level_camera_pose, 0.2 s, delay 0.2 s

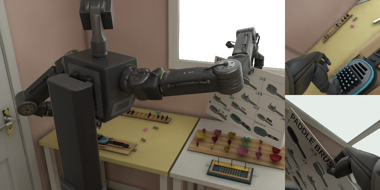R 456 476 1305, 0 100 0, 68 0 73, 0, tips 12 30 105, 16 42 105, 4 41 103, -11 38 102, -23 41 92. L -296 904 1569, 0 100 0, -40 0 -91, 29, tips 13 -11 90, 13 -68 91, 5 -37 63, -9 -34 56, -18 -33 50. Base. Camera 1758, -1 40 92, 100 4 0
R614619576500600500568500573000t500500500i500500500m500500500r500500500l500500500 L426726642500600500460500409029t500500500i500500500m500500500r500500500l500500500 B500500500

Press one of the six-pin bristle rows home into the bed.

R614619576501600500568500573000t500515494i500490496m500499499r501498499 L426729642500600500460500408028
